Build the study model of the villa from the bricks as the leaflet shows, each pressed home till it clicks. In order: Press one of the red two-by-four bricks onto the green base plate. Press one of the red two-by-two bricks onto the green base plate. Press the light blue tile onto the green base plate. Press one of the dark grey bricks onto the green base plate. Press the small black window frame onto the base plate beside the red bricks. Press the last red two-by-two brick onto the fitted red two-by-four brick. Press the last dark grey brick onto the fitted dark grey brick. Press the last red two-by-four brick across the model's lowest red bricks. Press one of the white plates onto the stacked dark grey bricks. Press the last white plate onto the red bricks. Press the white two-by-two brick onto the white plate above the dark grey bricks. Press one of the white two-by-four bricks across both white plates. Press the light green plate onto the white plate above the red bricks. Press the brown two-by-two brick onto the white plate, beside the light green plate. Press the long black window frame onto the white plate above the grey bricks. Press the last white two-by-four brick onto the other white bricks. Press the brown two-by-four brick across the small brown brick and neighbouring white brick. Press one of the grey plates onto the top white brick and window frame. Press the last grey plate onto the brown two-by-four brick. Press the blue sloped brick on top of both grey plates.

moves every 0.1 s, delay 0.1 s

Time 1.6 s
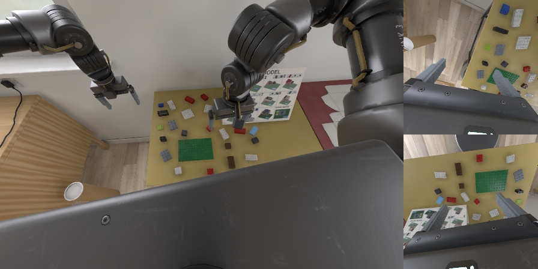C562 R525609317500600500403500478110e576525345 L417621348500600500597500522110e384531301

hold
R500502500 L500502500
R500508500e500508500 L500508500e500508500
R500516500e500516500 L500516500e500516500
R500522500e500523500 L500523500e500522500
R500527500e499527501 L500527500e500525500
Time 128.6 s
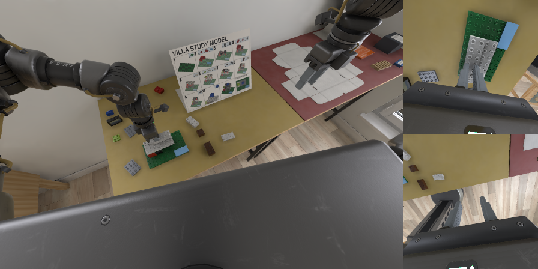C562 R584580339499600500589501545041e634505305 L451637318500600501545501411011e397543311

L500504500
L500495500
L500493500
hold
hold
hold
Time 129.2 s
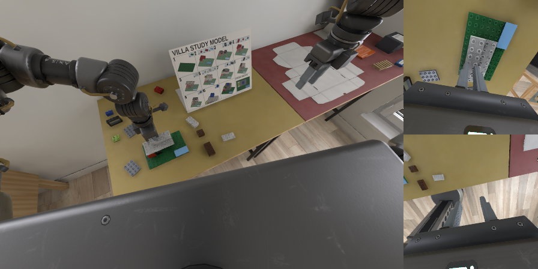C562 R584580338499600500589501545041e634505304 L451635317500600501545501411012e397541310

hold
hold
L488497499499500500536
L474494498
L460493499
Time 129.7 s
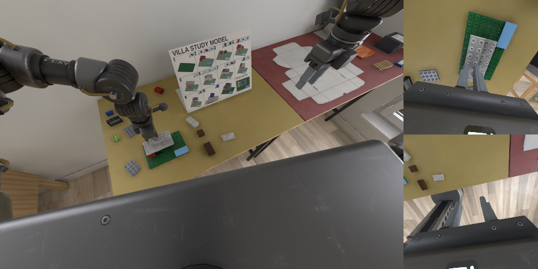C562 R583580338499600499589501545041e634505304 L448635316500600500545500411018e392540307

L452494500
L449497503500501500500e459493471
L449500505e464495471
L450503508
L449505510
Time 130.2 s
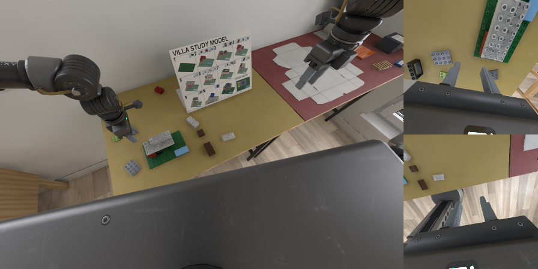C562 R584580338499600500589501545041e634505304 L424633318500600500544500410048e373538293

L449507512500500500500
L452510513
L459516512500501500500
L468520510
L481520506e498508498
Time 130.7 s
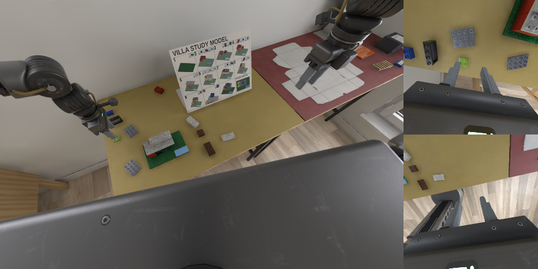C562 R584580338499600500589501545041e634505304 L400639323501600499543499410048e364543283

L491516503e501508501
L498510501e502505502
hold
hold
hold
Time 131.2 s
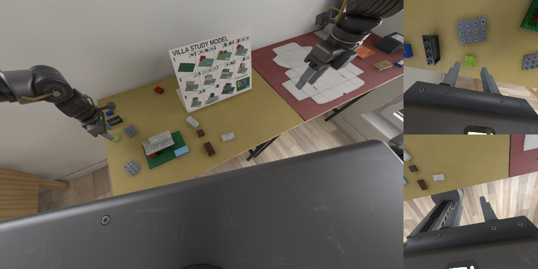C562 R584580338499600500589501545041e634505304 L396644324501600499543499410048e364544283

hold
L499510500501499501500
L499520499501498501500
L499524499
L499521500500499500500
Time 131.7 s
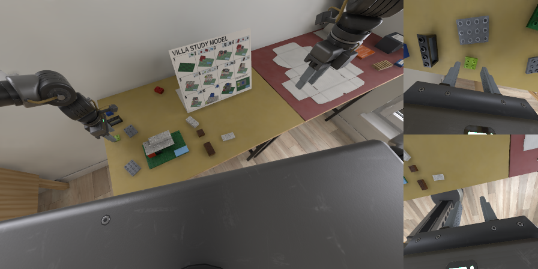C562 R584580338499600500589501545041e634505304 L396651324500600500545500411048e364549284

L500514500500499500500
L500508500
hold
hold
hold
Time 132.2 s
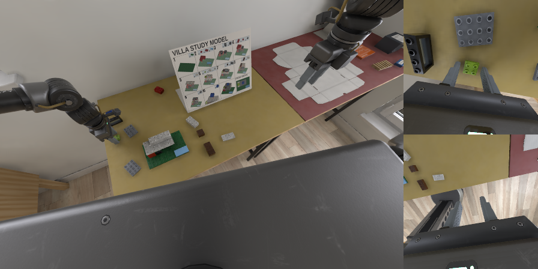C562 R584580338499600500589501545041e634505304 L396655324500600500546500411048e365551284

L500500500500500500468
hold
hold
hold
hold
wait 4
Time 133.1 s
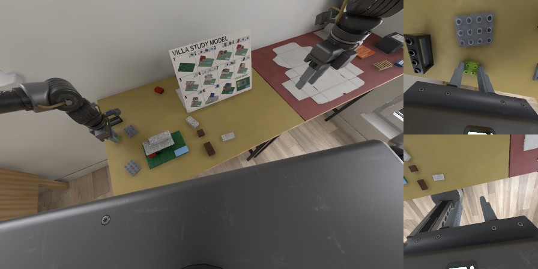C562 R584580338499600500589501545041e634505304 L396655324500600500546500411031e365551285

hold
L502488499
L506475497
L517468492
L529469487
L539471484e510481511
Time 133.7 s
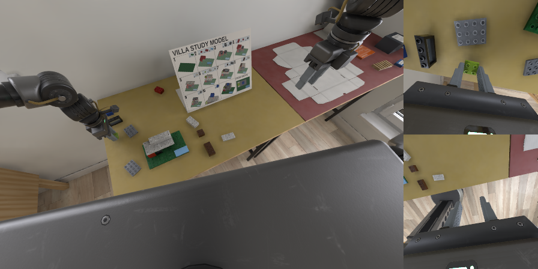C562 R584580338499600500589501545041e634505304 L401645322500600501546501411031e365545284

L542474483e514481515
L544476484499501499500
L545478485
L546482484
L547487483
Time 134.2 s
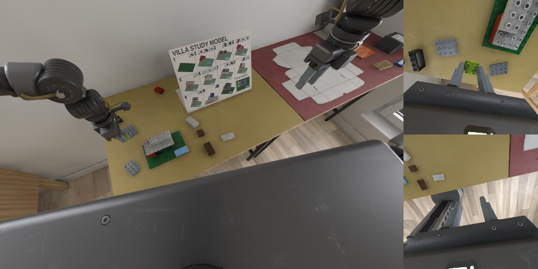C562 R584580338499600500589501545041e634505304 L423632315500600500545500411031e374537294

L543495484
L538501486e530499523
L526508490
L514511494
hold
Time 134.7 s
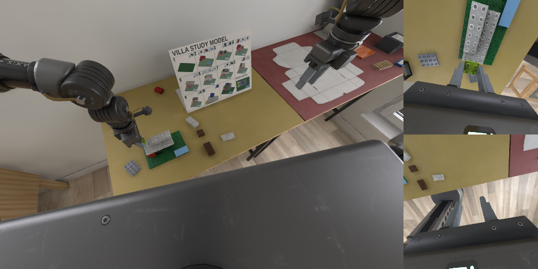C562 R583580338499600500589501545041e634505304 L441632308500600500545500411031e386538304

L500503500
hold
hold
hold
L501506499
